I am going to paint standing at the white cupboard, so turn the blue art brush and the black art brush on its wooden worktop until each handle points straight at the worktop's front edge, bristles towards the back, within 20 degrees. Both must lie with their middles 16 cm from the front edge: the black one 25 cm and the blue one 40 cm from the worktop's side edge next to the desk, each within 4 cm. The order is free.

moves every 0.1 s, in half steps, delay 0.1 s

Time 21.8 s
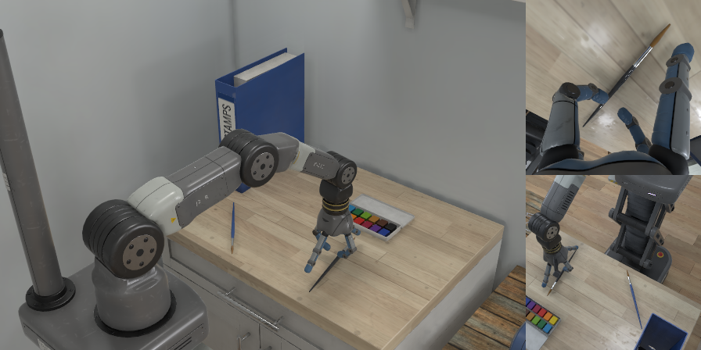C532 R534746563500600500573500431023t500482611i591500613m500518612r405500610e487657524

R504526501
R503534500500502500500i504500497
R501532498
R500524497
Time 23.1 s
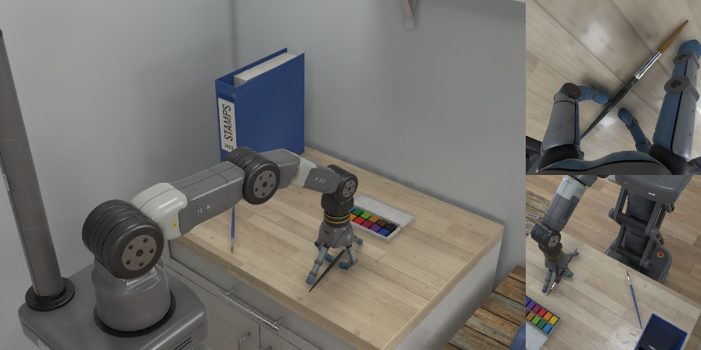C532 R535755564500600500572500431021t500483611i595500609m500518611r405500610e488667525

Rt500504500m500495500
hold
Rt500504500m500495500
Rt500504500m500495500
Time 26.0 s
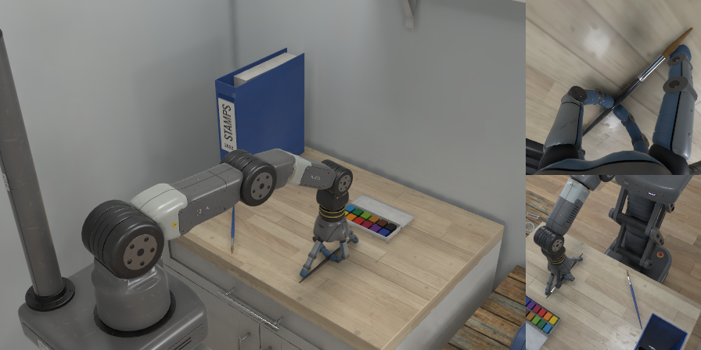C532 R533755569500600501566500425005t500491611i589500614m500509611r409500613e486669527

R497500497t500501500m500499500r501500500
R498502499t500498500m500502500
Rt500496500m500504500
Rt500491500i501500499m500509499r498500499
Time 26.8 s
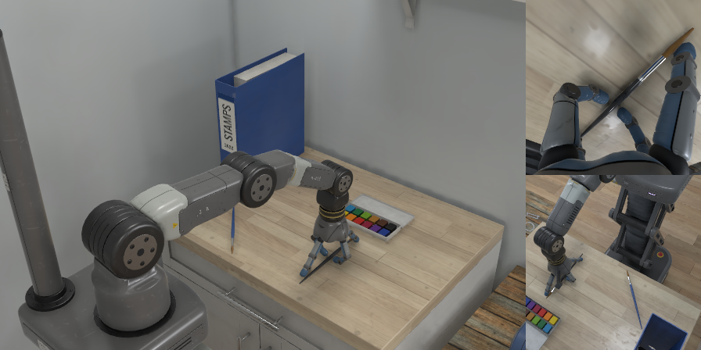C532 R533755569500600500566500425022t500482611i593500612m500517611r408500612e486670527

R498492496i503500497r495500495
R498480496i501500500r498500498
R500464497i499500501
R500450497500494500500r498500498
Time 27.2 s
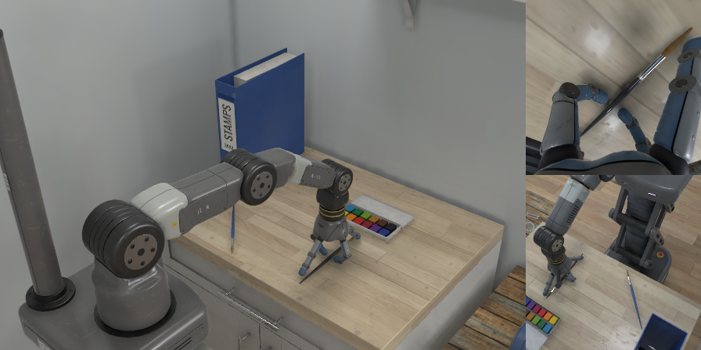C532 R533753569500600500566500425023t500482611i597500608m500518611r405500609e486668527

R492438501500486500500
R478430510500480500500
R459436523500474500500
R436462537500470500500
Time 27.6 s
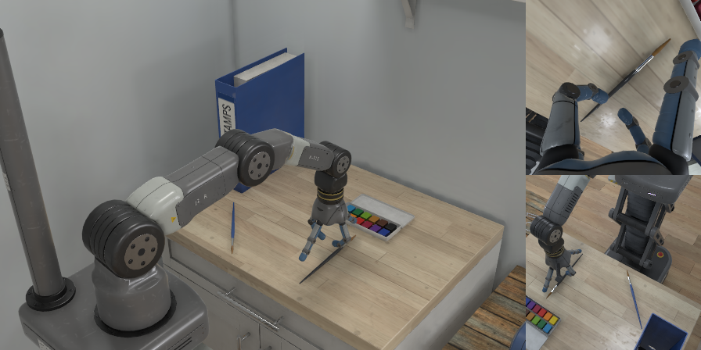C532 R531741570500600500573500432023t500482611i595500609m500518611r405500610e485656527

R422482547500466500500
R424494548500464500500
R427498545499466502500
R428496543502466501500
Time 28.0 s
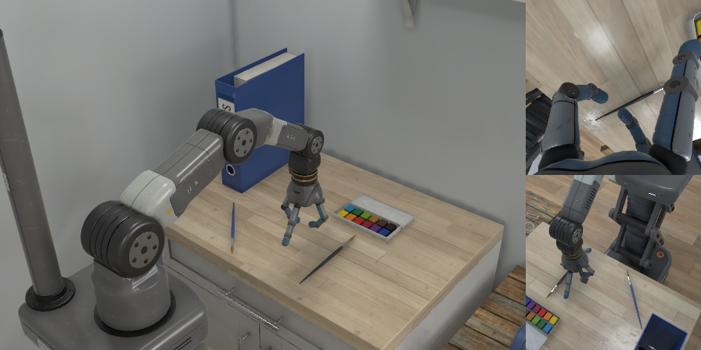C532 R516736580500600500588500452023t500482611i595500609m500518611r405500610e477649532

R429496542502464501500
R429498542502464501500
R428498543500466500500
R427498545500466500500
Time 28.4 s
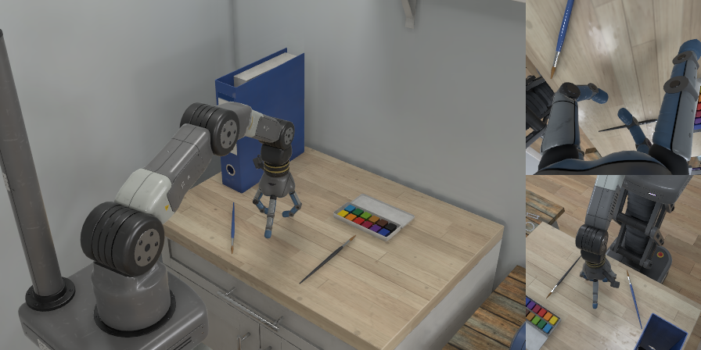C532 R500736590500600500597500477023t500482611i595500609m500518611r405500610e469648537

R425498546502466501500
R423496549502466501500
R425496546500470500500
R433496540500476500500
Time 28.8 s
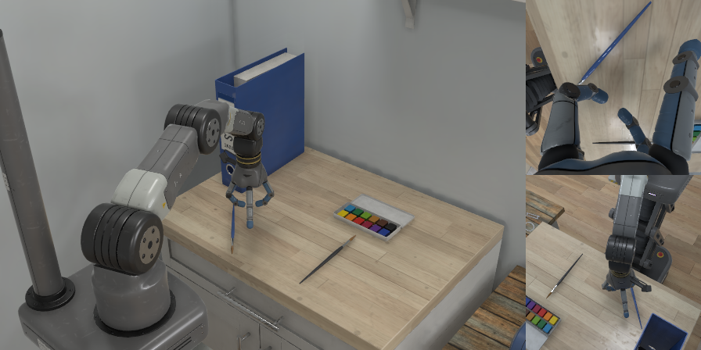C532 R484736601500600500600500503023t500482611i595500609m500518611r405500610e460651542

R444498534502480501500
R456498526502486501500
R471496515502492501500
R486496504
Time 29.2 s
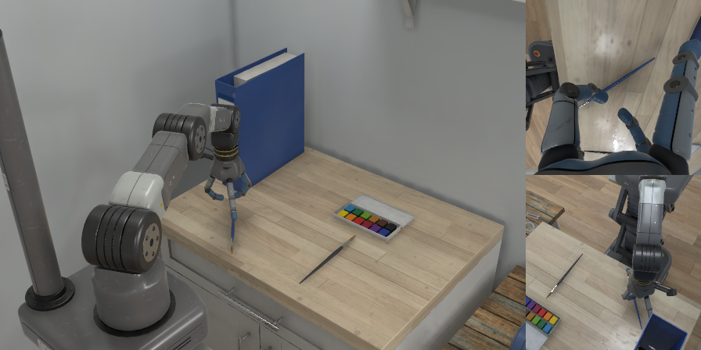C532 R472736608500600500599500517023t500482611i595500609m500518611r405500610e453657546

hold
R500498497500500500500
hold
hold
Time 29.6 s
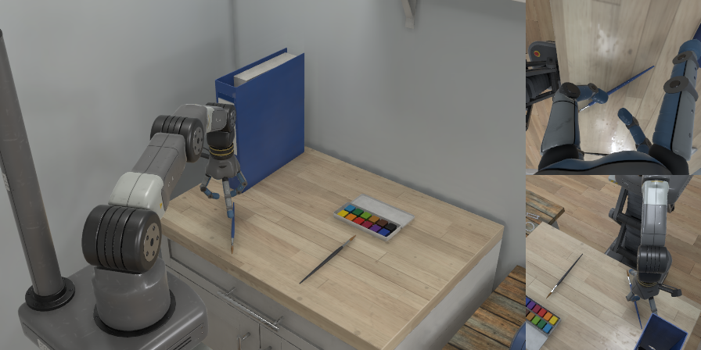C532 R469736610499600500598501519023t500482611i595500609m500518611r405500610e452658546

R506512490t500498500m500502500
R516530482
R521546476
R519556475501502498500
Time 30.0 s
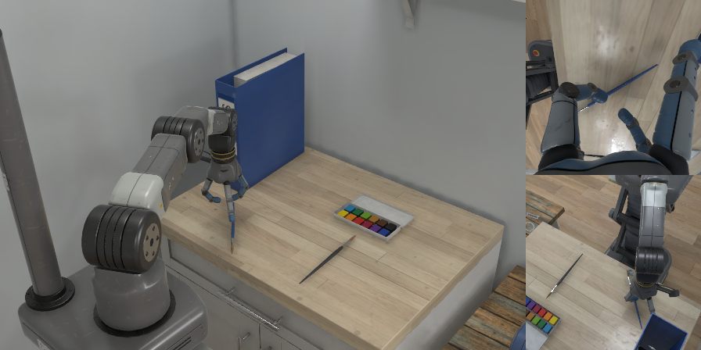C532 R470738609499600500598501519024t500481611i595500609m500519611r405500610e453659546

R516556479
R510550485
R505538491
R501526496
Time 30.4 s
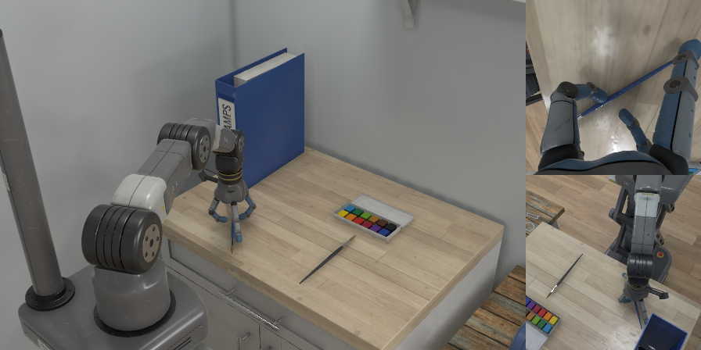C532 R474750605500600500598500518027t500480611i595500609m500520611r405500610e455663546

hold
R500502497
R500500497m500501501
hold
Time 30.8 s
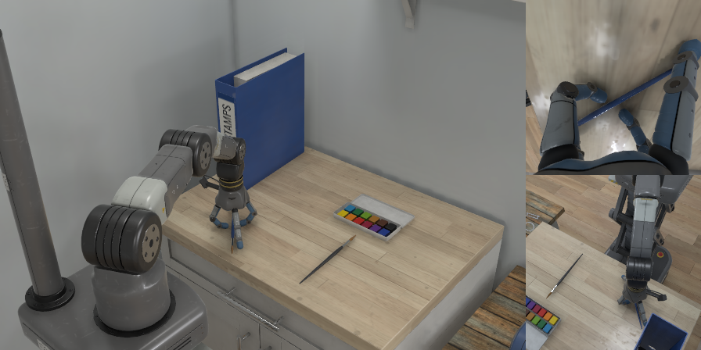C532 R475755604500600501598500518026t500480610i595500609m500520610r405500610e456666546

Rt500505501m500496501r499500499
Rt500504501
Rt500504501
R500498494t500504500m500495500
Rm500495500
Rt500504500
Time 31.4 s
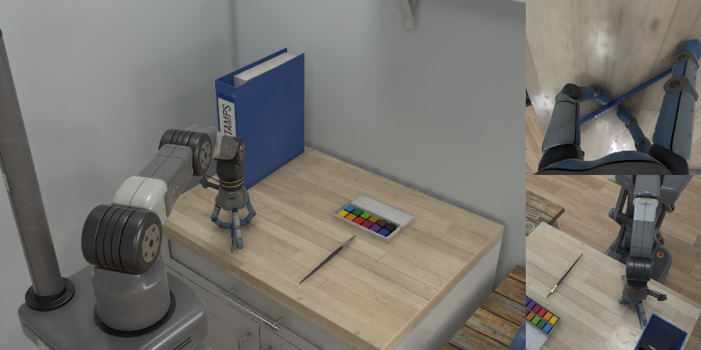C532 R475755604500600501598500519017t500485611i595500609m500516611r406500610e456665546

Rt500504500m500495500
Rt500504500m500496500
Rt500504500m500496500
Rt500504500m500496500
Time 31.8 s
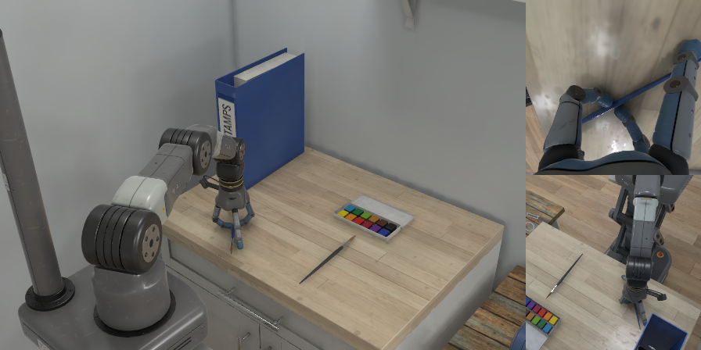C532 R475755604500600500598500518009t500489611i595500609m500511611r406500610e456665546

Rt500500499m500499500
Rt500501498i499500500m500496497r499500499
R500498497t500502498i496500503m500495496r503500502
R500492497t500503498i495500504r505500504
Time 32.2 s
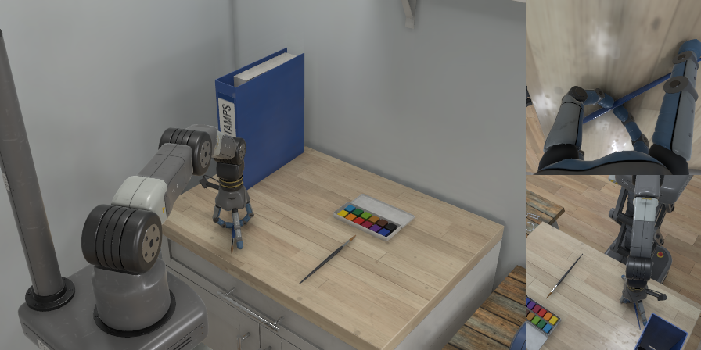C532 R475755604500600500598500518005t500491611i595500610m500509611r406500610e456665546

R500484497i496500503m500496498r505500504
R500476497i497500502r504500503
R500466500500500500500
R500460497
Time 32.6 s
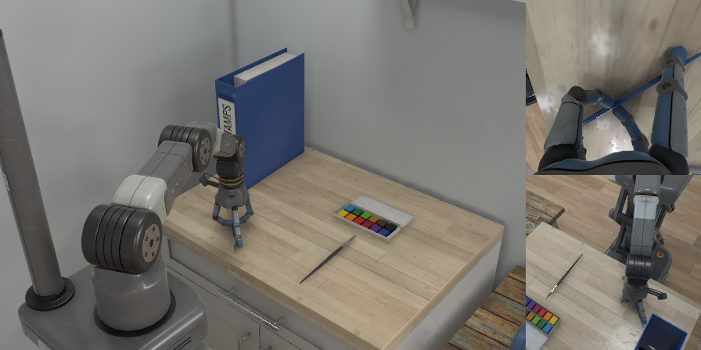C532 R475752604500600501598500519003t500491610i587500616m500508610r413500616e456663546

R500456497i502500499
R500470497
hold
hold
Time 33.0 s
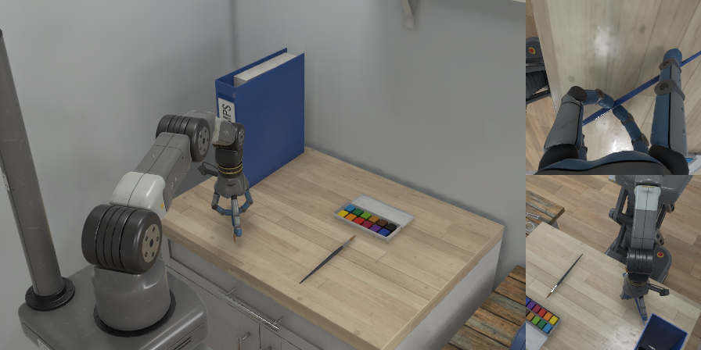C532 R475745604500600500598500519003t500491610i585500618m500508610r415500618e455657545

hold
R504490495500490500500t500502499m500497498
R511484494500478500500i502500499r497500498
R518486492500468500500i503500498m500498499r496500497
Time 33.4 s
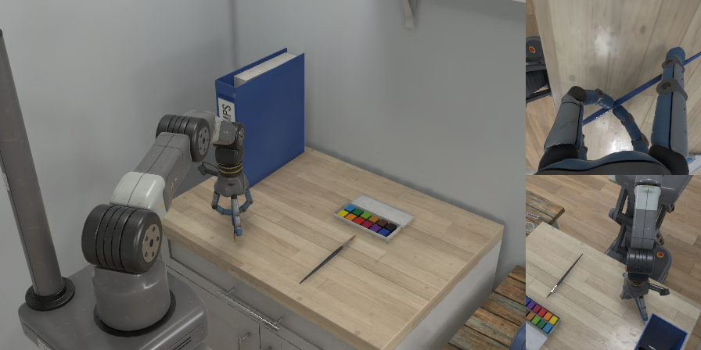C532 R475745604500600500598500521003t500491610i586500617m500508610r415500618e456657545

R523490488500460500500
R527492487500452500500t500501499i503500498m500499499r496500497
R530494487500444500500i503500498r496500497
R530496487500442500500
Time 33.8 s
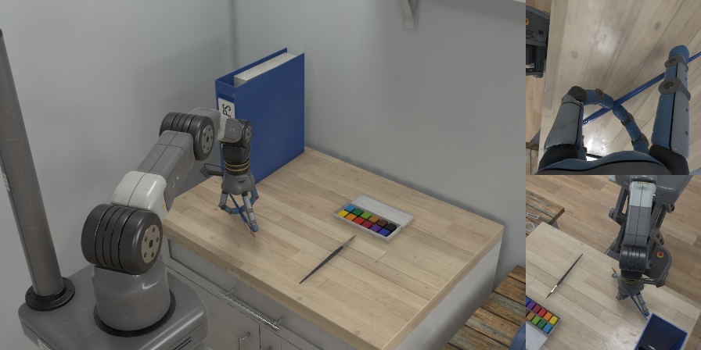C532 R480743602500600500587500549004t500491610i589500615m500509611r413500616e458656544

R529498488500442500500t500501500i502500498r496500497
R528498490500440500500
R528496490500440500500i502500498
R526496488500440500500r498500498
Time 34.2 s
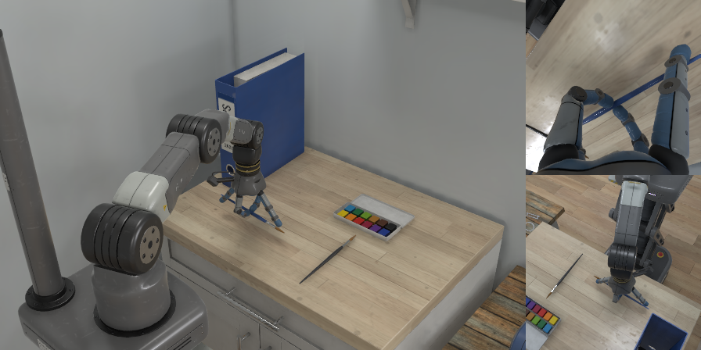C532 R486742600500600500557500582004t500491611i589500615m500509610r410500614e461656543

R526496488501440498500
R526498488501440498500
R526498488500440500500
R526498488500440500500
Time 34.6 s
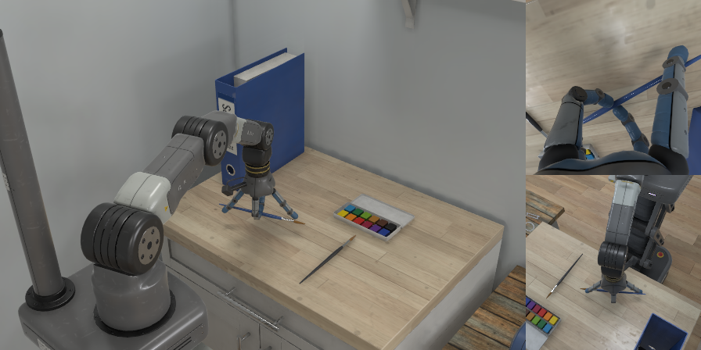C532 R492742598500600500515500599004t500491611i588500615m500509610r411500614e464657542

R526498488500440500500
R528498490500440500500
R529502488500440500500
R527508487500440500500
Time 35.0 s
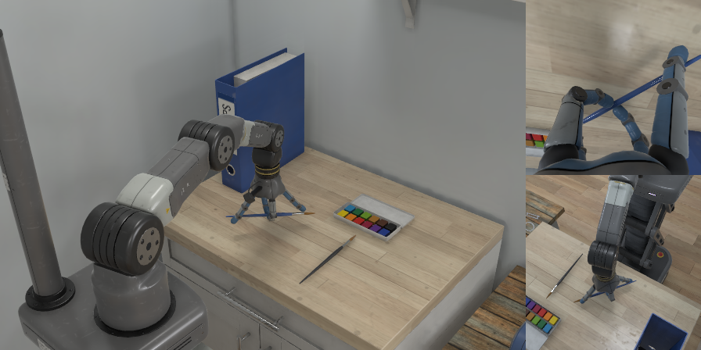C532 R498743597500600500471500596004t500491611i588500615m500509610r411500615e467659541

R526514488500442500500
R522518490501446498500
R517524493501450498500
R511530494500462500500
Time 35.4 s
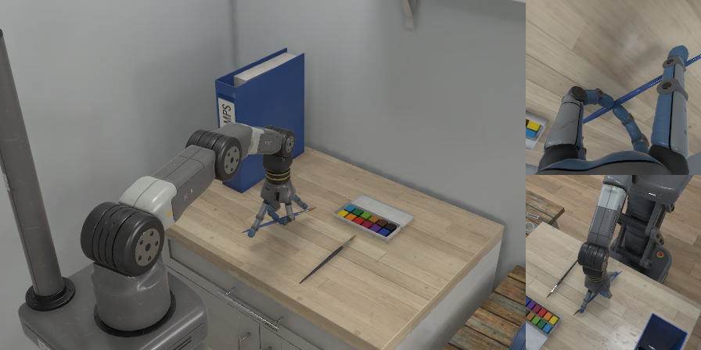C532 R504746595500600500433500574004t500491611i588500615m500509610r411500615e470664540

R507532495500476500500t500502498m500499500
R504528495500488500500
R501522496
R500512497t500501499
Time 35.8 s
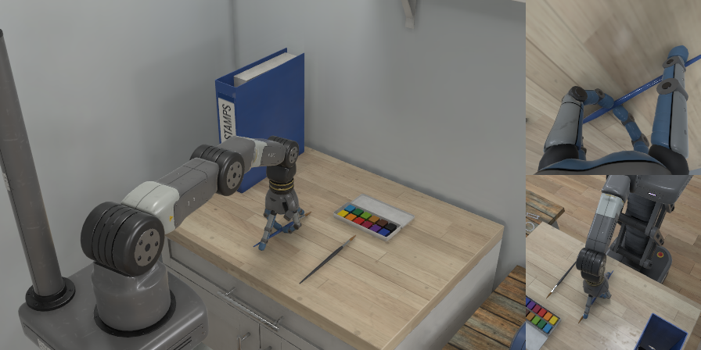C532 R505753594500600499419500559004t500491610i588500615m500509611r411500615e471673539

Rt500501500
Ri504500497
Rm500498499
R498500496r496500497
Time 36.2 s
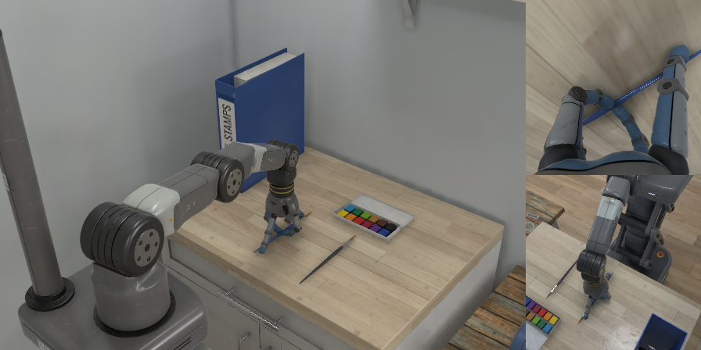C532 R505754594500600500419500559004t500491611i589500615m500509611r411500615e471676539

R498502496t500500499i499500500m500499500r499500499
Rt500499500i497500502m500501500r501500500
Rt500496500m500504500r501500501
Rt500494500i498500502m500506500r502500501
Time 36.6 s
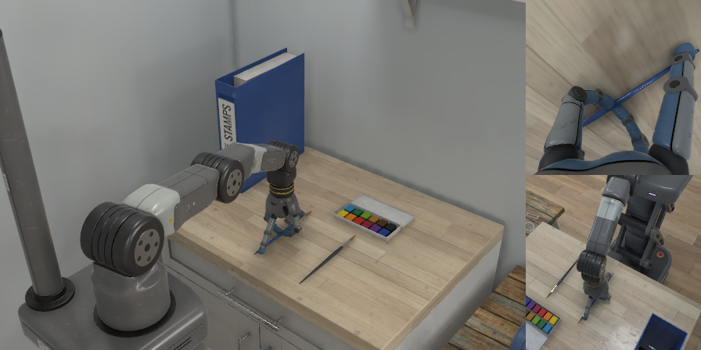C532 R505755594500600500419500559005t500491610i591500613m500509611r409500613e471676539

Rt500491500i502500499m500509500r498500498
Rt500494500i504500497m500507500r497500497
Ri502500498m500504500r496500497
hold
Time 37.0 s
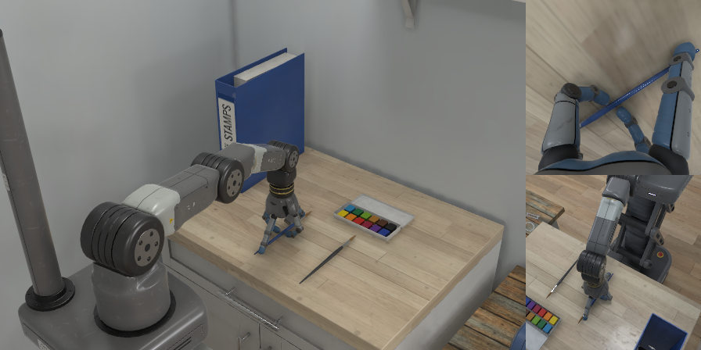C532 R505755594500600500419500559018t500484611i592500612m500515611r409500612e471676539

Rt500494500i503500497m500506500r497500497
R498486496t500485503m500521505r499500499
R498472496t500482506m500526506
R498456496m500517506r497500498
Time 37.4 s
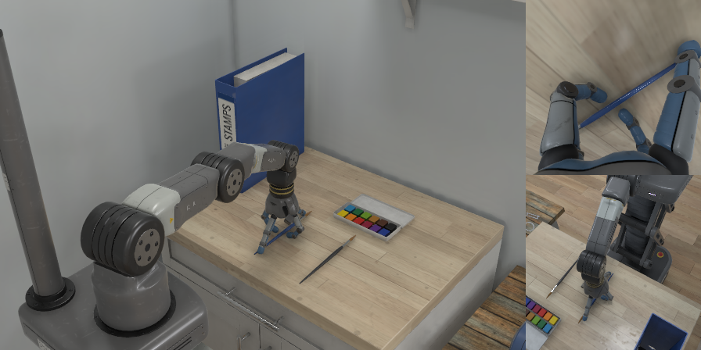C532 R505754594500600499419500559032t500477611i595500610m500522612r405500610e471675539

R497442492m500506502
R489430485m500498500r498500498
R481422476
R472420465m500498500
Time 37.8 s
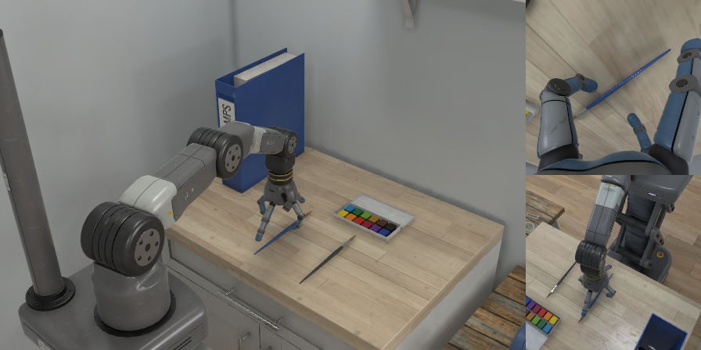C532 R504743593500600500419500559061t500464617i596500608m500538617r404500608e470659539

R466422460
R466434460
R469444463
R474456469
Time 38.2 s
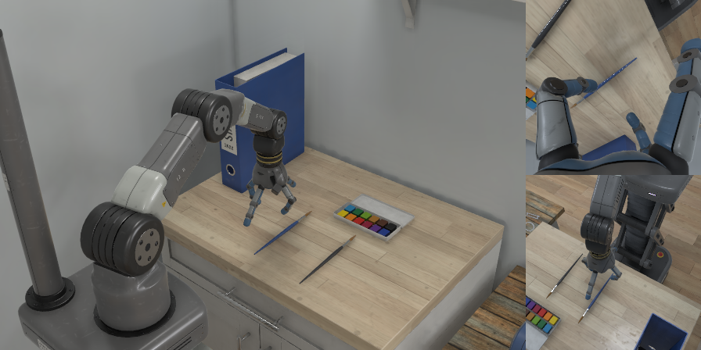C532 R498727586501600500419500559059t500464617i596500608m500537617r404500608e466637534

R481468476
R491482486
R497492495
R500496497
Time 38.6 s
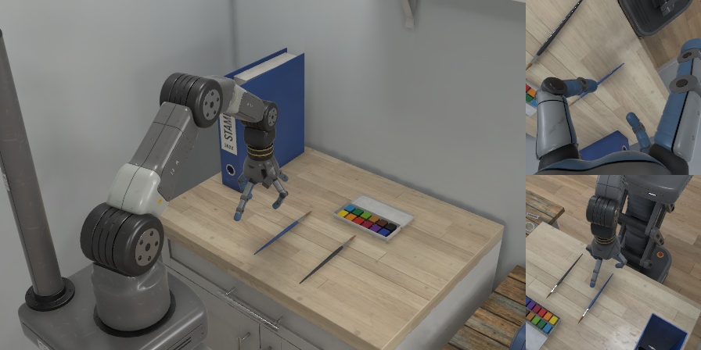C532 R494720581500600500419500559059t500464617i596500608m500537617r404500608e463629530

hold
hold
hold
hold
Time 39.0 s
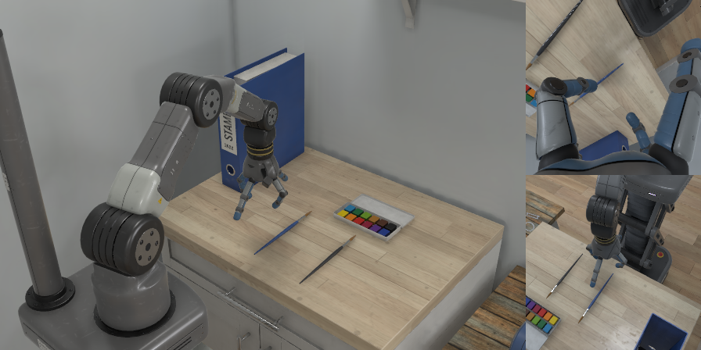C532 R493720581500600499419500559059t500464617i596500608m500537617r404500608e463629530

hold
hold
hold
hold
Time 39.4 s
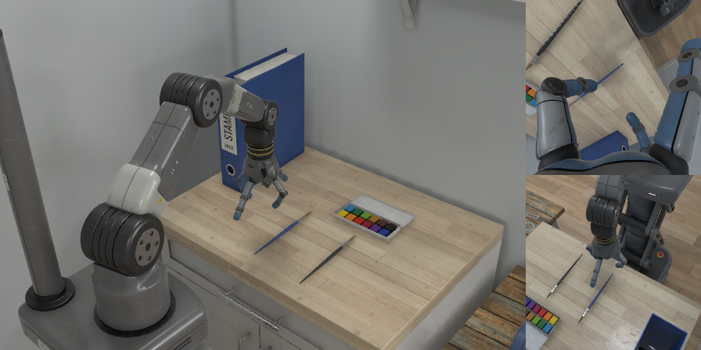C532 R493720581500600499419500559059t500464617i596500608m500537617r404500608e463629530

done
